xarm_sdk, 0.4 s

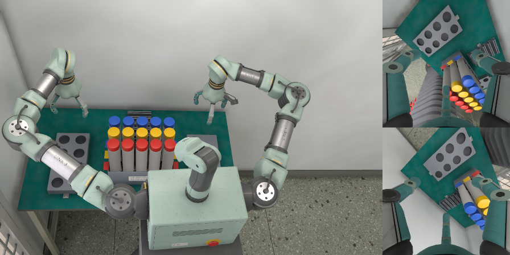R 478 -137 1125, 0 0 -100, -33 94 0, 110, tips 0 -63 146, 54 32 146, -54 32 147. L 508 402 1126, 0 0 -100, 98 -18 0, 110, tips 0 63 147, 54 -31 147, -54 -32 147. Base. Camera -426 190 2264, 57 -17 -80, -12 -99 12
right.set_servo_cartesian([478.2, -136.9, 1125.3, 180.0, 0.1, -160.7])
right.set_gripper_position(659)
right.move_thumb(0.0, -63.3, 146.4)
right.move_index(54.5, 31.5, 146.4)
right.move_middle(-54.4, 31.5, 146.8)
left.set_servo_cartesian([508.1, 402.4, 1125.8, -179.9, -0.1, 79.4])
left.set_gripper_position(658)
left.move_thumb(0.0, 63.0, 146.7)
left.move_index(54.4, -31.4, 147.1)
left.move_middle(-54.4, -31.8, 146.9)
base.move(0.0, 0.0, 0.0)

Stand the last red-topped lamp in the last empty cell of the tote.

finish()
